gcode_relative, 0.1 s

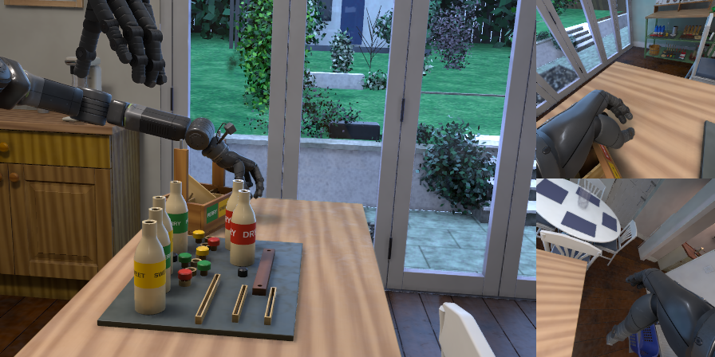R 595 -287 460, 0 0 -100, 94 -34 0, 96, tips 15 -12 123, 21 106 124, 4 106 125, -13 107 122, -28 104 102. L 553 610 92, 41 -26 -87, -54 -84 0, 14, tips 15 -33 124, 24 -61 125, 6 -62 125, -10 -40 66, -22 -39 60. Base. Camera 898 -899 494, -19 96 -23, 98 21 4

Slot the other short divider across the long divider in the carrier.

T2 G91 G1 X-4.6 Y-1.0 Z13.7 A0.4 B1.8 C1.0 S13.5
